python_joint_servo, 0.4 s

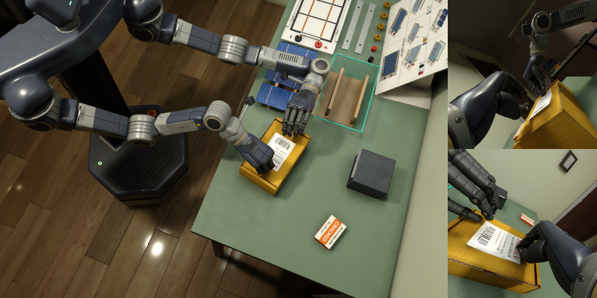R joints -42 62 8 59 -31 -70 33, 644 144 883, 29 13 -95, 96 0 29, 0, tips 13 45 122, 20 49 125, 4 50 124, -13 51 121, -28 53 109. L joints 33 71 -29 22 120 -99 -103, 638 253 918, 34 -77 -54, 5 59 -81, 17, tips 15 -31 124, 21 -63 125, 4 -62 125, -13 -63 121, -27 -66 109. Torso joints 417. Base. Camera 804 -242 1967, -25 28 -93, 76 65 -1
right.servo_j([-0.732, 1.079, 0.139, 1.021, -0.541, -1.227, 0.581])
right.gripper.move(0.000)
right.move_thumb(0.013, 0.045, 0.122)
right.move_index(0.020, 0.049, 0.125)
right.move_middle(0.004, 0.050, 0.124)
right.move_ring(-0.013, 0.051, 0.121)
right.move_little(-0.028, 0.053, 0.109)
left.servo_j([0.583, 1.242, -0.501, 0.378, 2.096, -1.727, -1.799])
left.gripper.move(0.017)
left.move_thumb(0.015, -0.031, 0.124)
left.move_index(0.021, -0.063, 0.125)
left.move_middle(0.004, -0.062, 0.125)
left.move_ring(-0.013, -0.063, 0.121)
left.move_little(-0.027, -0.066, 0.109)
torso.move(0.417)
base.move(0.000, 0.000, 0.000)

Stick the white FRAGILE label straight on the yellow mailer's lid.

right.servo_j([-0.745, 1.132, 0.129, 0.983, -0.540, -1.252, 0.577])
right.move_thumb(0.017, 0.059, 0.116)
right.move_index(0.020, 0.040, 0.122)
right.move_middle(0.004, 0.045, 0.123)
right.move_little(-0.027, 0.053, 0.109)
left.servo_j([0.626, 1.225, -0.492, 0.462, 2.097, -1.733, -1.739])
left.gripper.move(0.058)
left.move_thumb(0.015, -0.008, 0.124)
left.move_index(0.021, -0.085, 0.125)
left.move_middle(0.004, -0.085, 0.125)
left.move_ring(-0.013, -0.086, 0.121)
left.move_little(-0.028, -0.088, 0.110)
base.move(0.000, 0.000, -0.001)
